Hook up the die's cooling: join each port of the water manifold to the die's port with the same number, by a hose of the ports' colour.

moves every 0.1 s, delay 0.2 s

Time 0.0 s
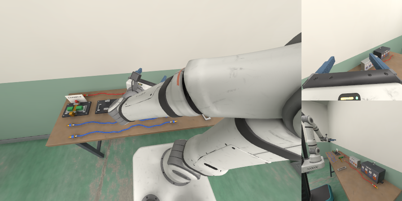C551 R503575352544507590590501456110e541511266

hold
B500500497
B499500488
B498500475
B497500459
R501500500 B495500444
B494501429
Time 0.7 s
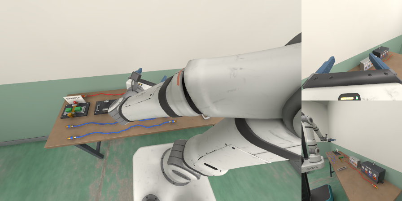C551 R503575352544507590590501456110e541511266

R501500500 B494501417
B493501405
B493502399
B492503393
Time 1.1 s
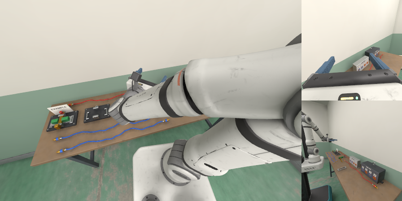C551 R503576352544507590590501456110e541512266

R500499499500501500500 B493501391
B492503389
R500500500 B490506394
B494501406
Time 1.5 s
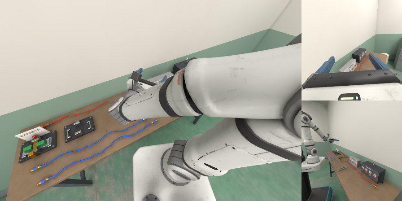C551 R504576352545507589589501455110e541512267

R503501503 B496500413
B495505424
B497503434
B498501446
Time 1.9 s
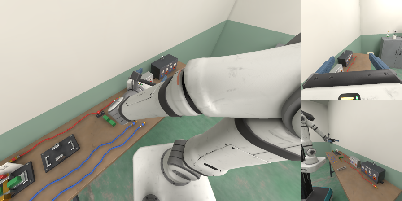C551 R504575352545507589589501455110e541511267

R504501505 B497504457
B498504469
R497500498500499500500
hold
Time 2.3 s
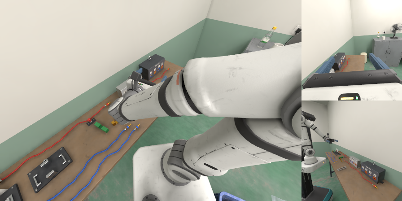C551 R503575352545507589589501455110e542511268

hold
hold
hold
hold
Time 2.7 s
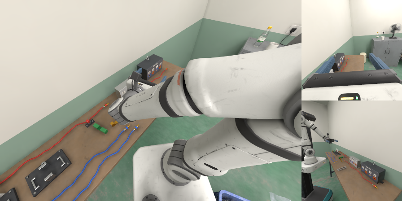C551 R503575352544507590590501456110e541511267

hold
hold
hold
hold
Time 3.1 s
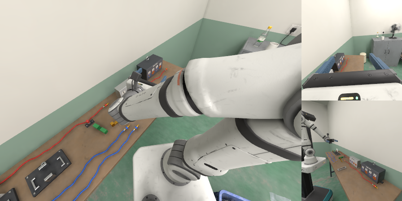C551 R503576352544507590590501456110e541511266

R500501500 B500500500
R500505500e500505500
R500511500e500512500
R500518500e500518500
R500523500e498520501
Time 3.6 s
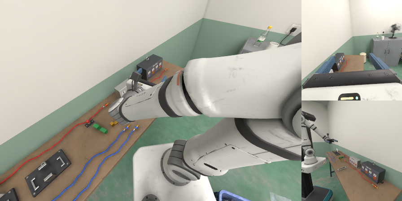C551 R503576352544507590590501456110e541512266

R500525500e497521502
R500524500e497521501
R500522500e499521500
R500520500e501521500
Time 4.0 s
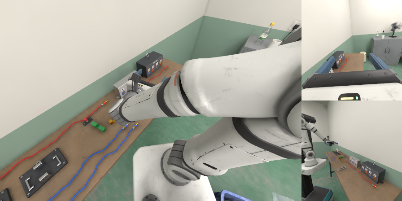C551 R503577352544507590590501456110e540511267

R500520500e501521499
R500521500e500521500
R500521500e500521500
R500520500e501521500
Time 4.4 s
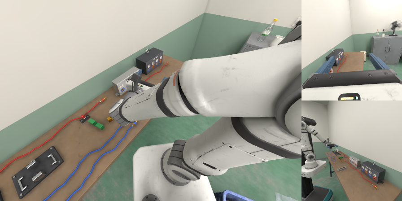C551 R503577352544507590590501456110e540511267

R500520500e501521499
R500518500e502521499
R500514500e506521497
R500507500e505514498
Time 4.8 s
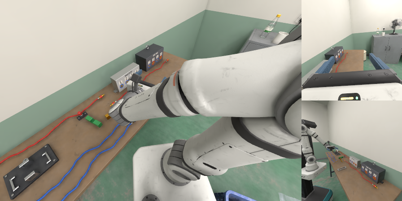C551 R503577352544507590590501456110e540512267

hold
R500500500
hold
hold
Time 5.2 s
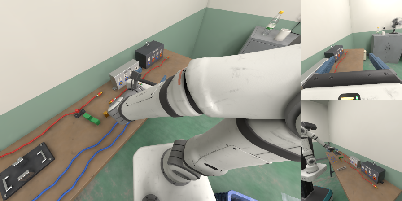C551 R503575352544507590590502456110e542511266

R505505513497504499487
R510510527493508499468
R513515539489510500500
R515517545488510500460
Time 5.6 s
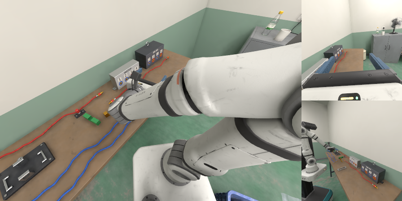C551 R505577357549511586587498451107e537511268

R516519549488509501465
R516519551488508502464
R516518551489506504500
R516518551490504504477
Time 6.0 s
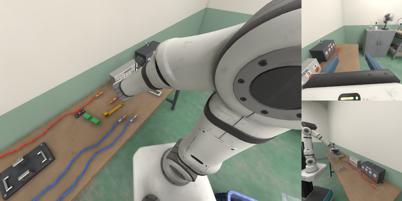C551 R513585377560527575579490440071e526511278

R515518551491502504500
R514518551492501505494
R514518551493499505500
R514518552494498505500
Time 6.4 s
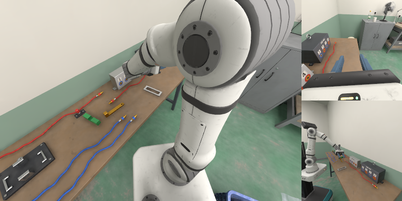C551 R519592396562539568577487438047e520514292

R514517553495497505500
R513517553495496505500
R513516553496495505500
R513516553497495505500
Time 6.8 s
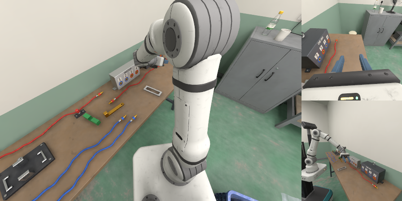C551 R526600418557549566580488441047e519519308

R513516553498494505500
R513516553499493505500
R513516553501492505500
R513516554502492504500
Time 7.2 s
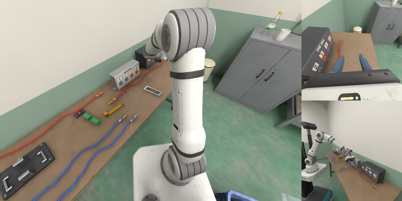C551 R532607441548556567584491447047e521527324

R512515554502491503500
R512514552502491503500
R510512542503492502500
R507510532503494501500
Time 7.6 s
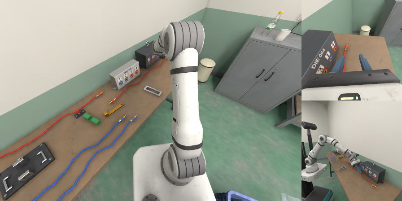C551 R538614463537558573590497457047e525538339

R504510520502496501500
R502510512
R501507505
hold
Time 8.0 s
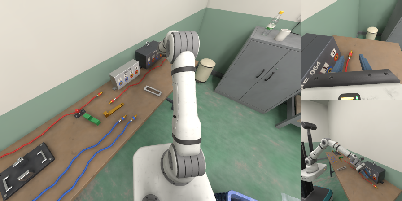C551 R542620475530556577593500464047e527545346

hold
hold
hold
R502508510500496500500
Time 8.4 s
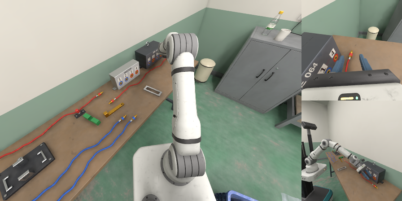C551 R542621476530556577593500464047e527545346

R504516520500492500500
R507523526499490500500
R505521526500489500500
R504517520501492500500
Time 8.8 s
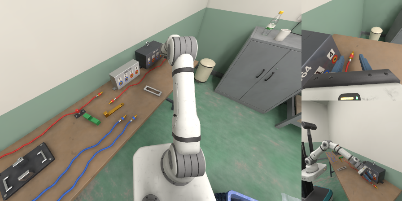C551 R543627482522557579596500473047e530552352

R503514513501495500497
R501511507
R501511504501499500495
R500511503
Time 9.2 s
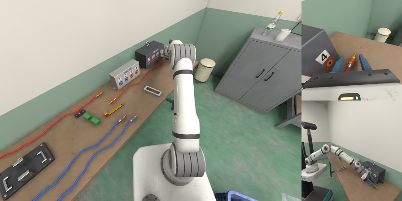C551 R545634489516556581598500481045e533559357

R501509503
R500505502
R500502500
hold
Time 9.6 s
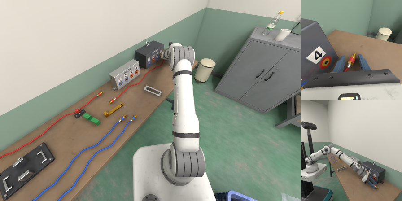C551 R545638490515556582598500482042e533562358

R500499499500500500460
R500500500500500500460
R500500500500500500460
R500500500500500500460
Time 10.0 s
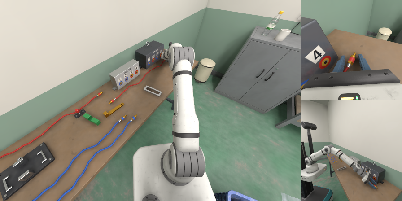C551 R545638490515556582598500482041e533562358

hold
hold
hold
hold
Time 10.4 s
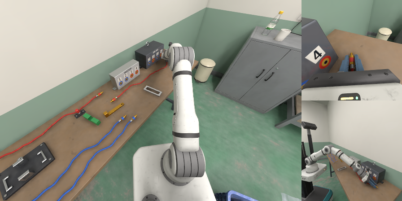C551 R545637490515556582598500482017e533562358

hold
hold
R500493499
R500484499
R500474498
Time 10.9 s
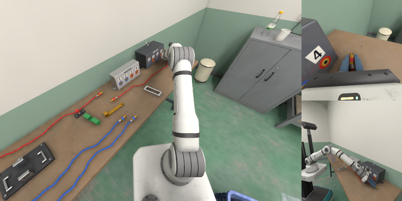C551 R545637490515556582598500481017e533561358

R500467497
R499457492501502499500
R498449487502504498500
R498446485503505498500
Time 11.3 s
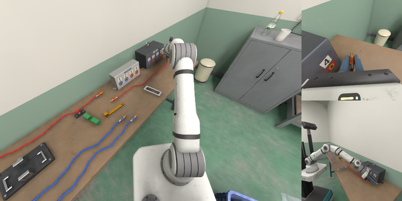C551 R545620487518554582598499480017e532554353

R499446485503505499500
R499446485504505499500
R498446484505505498500
R498446484505505498500
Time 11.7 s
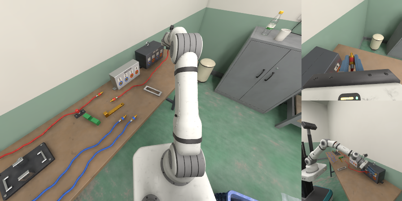C551 R544600482524550583596498473017e530542344

R498447483506504498500
R496449479506500498500
R492451474506495497500
R489457469506490496500
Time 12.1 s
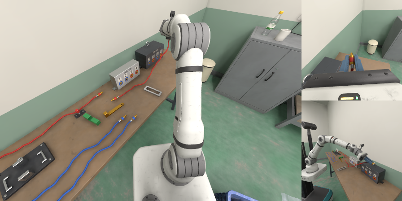C551 R543577475529542586595498469017e529532333

R486465467505486496500
R485474467504483496500
R485480469503482496500
R485487469501482496500
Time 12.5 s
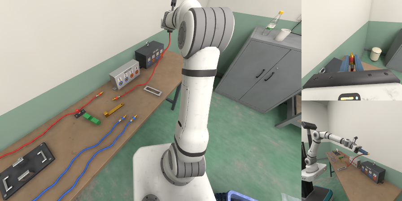C551 R537561462514534593599494487017e530521315

R485492470501482496500
R485495472501481496500
R485499474500481496500
R486505476499481496500
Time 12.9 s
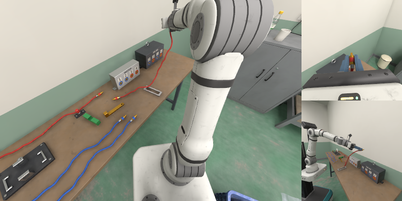C551 R530556449491532594598488514017e532516302

R487510479498481497500
R489519486496482497500
R491530493494483497500
R494542503493485498500
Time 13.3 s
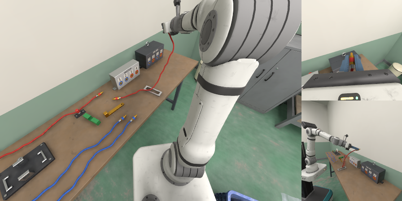C551 R523563440464537586589484543017e534515299

R497550511491487498500
R499554515491488499500
R500553517492489500500
R500553517492490500500
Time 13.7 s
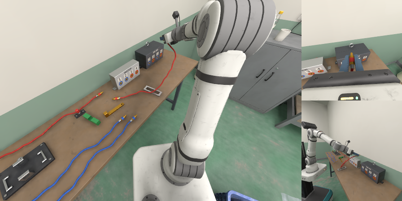C551 R522581443451546574579489560017e538520313

R500553517492490500500
R500552516493490500500
R500550515494491500500
R498544513496493500500
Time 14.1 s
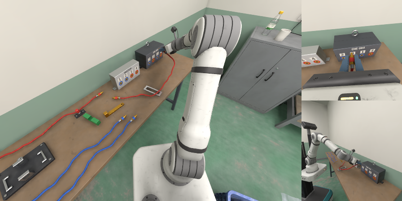C551 R522604450440554560569497572017e542532332

R496536510498495500500
R495529507
R494524506500499500500
R494517505
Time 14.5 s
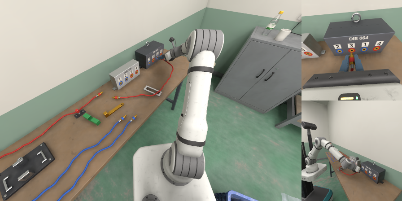C551 R521620455436556553563500577017e544542343

R495509504
R497503502
hold
hold
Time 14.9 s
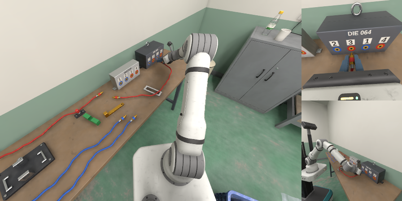C551 R519626456436556553563500577017e543545346

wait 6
R496503503
R491506506
R490508507
R491506506500501500500
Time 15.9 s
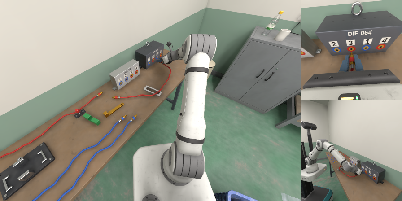C551 R517627458436556552563500578017e542547347

R494502505
R494500505
R495500504
R495500503
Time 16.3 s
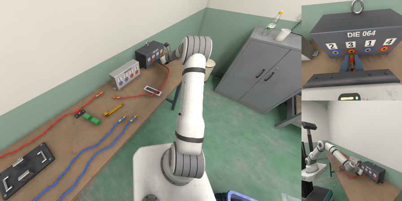C551 R514629460436556553564500577017e541549349

R495500503
R495499504
R496498503
hold
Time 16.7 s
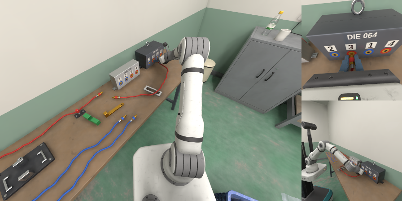C551 R512629462436556553564500577017e540550350

hold
R494499504
R490499507
R487499509
R486499510
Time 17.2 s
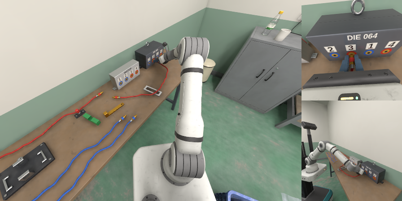C551 R511629463436556553564500577017e539550350

R486499510
hold
hold
R492500506
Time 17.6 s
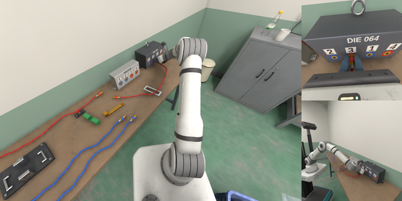C551 R510629464437557552564500577017e538551352

R495500503
R499500501
R501500499
R502500498
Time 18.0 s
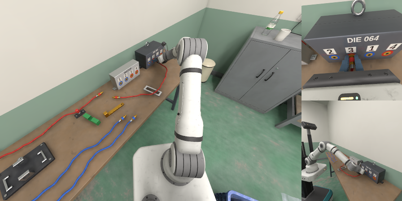C551 R511629463436556553564500577017e539551351

hold
hold
R502500499500500500520
R501500499
hold
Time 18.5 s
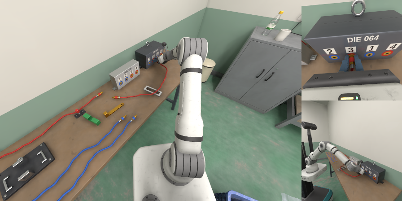C551 R511629463436555553564500577017e539551351

hold
hold
hold
hold
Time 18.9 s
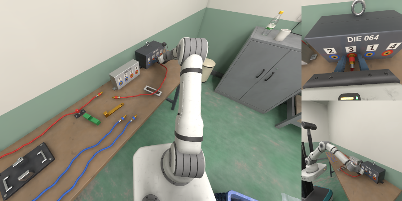C551 R511629463436555553564500577037e539550350

hold
R505488496
R510476491
R514464483500499500500
R511463476499498499500
R495474465498496499500
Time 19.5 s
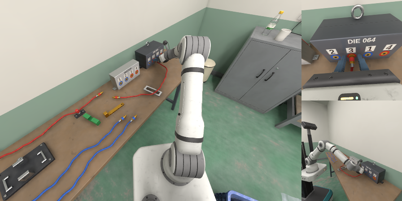C551 R514623460436555553564500577037e541545346

R478488455498493498500
R469497451498492498500
R468499451498491498500
R469500450499491498500
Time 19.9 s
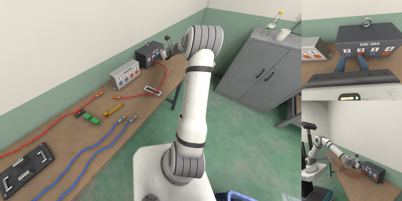C551 R509613445433558547558500581037e538533333

R469500450499490497500
R469500450499490498500
R469501451499490498500
R469502451500489498500
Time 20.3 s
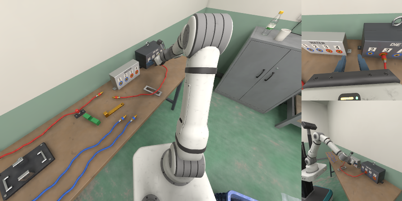C551 R496613424430561538547500588037e533525322

R469502450500489498500
R469504450500488498500
R469506451500488498500
R469509451499488499500
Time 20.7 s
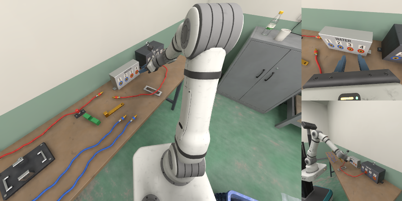C551 R482613403427562527533499594037e528519311

R470510451499487499500
R471511451499486499500
R472513453499487498500
R477513461499489499500
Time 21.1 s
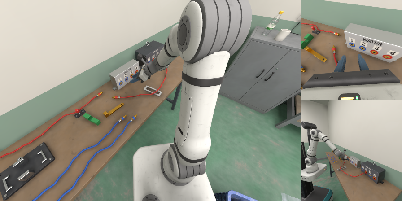C551 R468617382424564512515499599037e525517305

R482511471499491499500
R489511483499494500500
R493512492
R497508498500499500500
